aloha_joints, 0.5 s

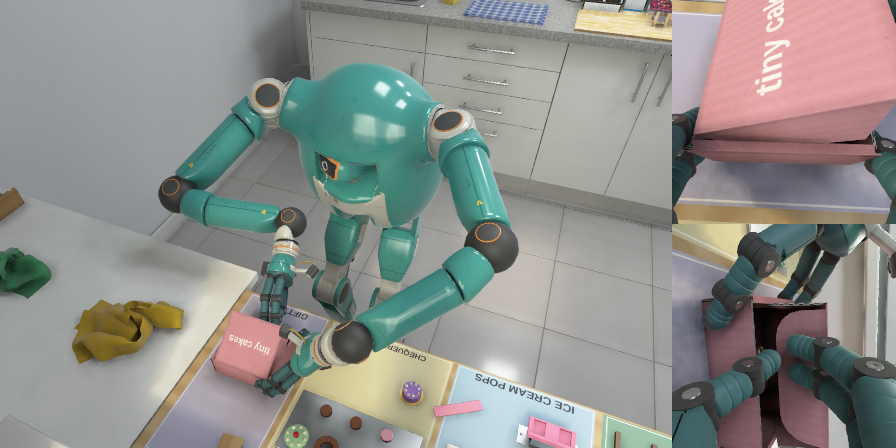R joints 81 43 -76 126 -6 -85 93, 540 -4 75, 90 25 -35, 35 1 94, 4, tips 0 -11 145, 12 10 146, -12 10 146. L joints 101 54 -87 76 -43 46 -159, 597 36 28, 1 -71 -71, -100 -1 -1, 104, tips 0 61 146, 12 -60 147, -12 -60 147. Torso joints 400. Base. Camera 1040 400 931, -66 -32 -68, -40 91 -4
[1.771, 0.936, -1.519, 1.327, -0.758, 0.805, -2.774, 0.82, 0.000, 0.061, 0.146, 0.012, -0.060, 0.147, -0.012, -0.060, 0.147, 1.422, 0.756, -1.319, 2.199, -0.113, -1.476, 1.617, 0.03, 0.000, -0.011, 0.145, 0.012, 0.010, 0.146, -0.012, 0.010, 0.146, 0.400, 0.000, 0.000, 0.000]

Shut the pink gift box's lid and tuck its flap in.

[1.770, 0.936, -1.518, 1.326, -0.758, 0.808, -2.779, 0.71, 0.000, 0.052, 0.148, 0.012, -0.049, 0.148, -0.012, -0.049, 0.148, 1.485, 0.803, -1.204, 2.244, 0.261, -1.486, 1.576, 0.22, 0.000, -0.021, 0.145, 0.012, 0.020, 0.146, -0.012, 0.028, 0.147, 0.400, 0.000, 0.000, 0.000]
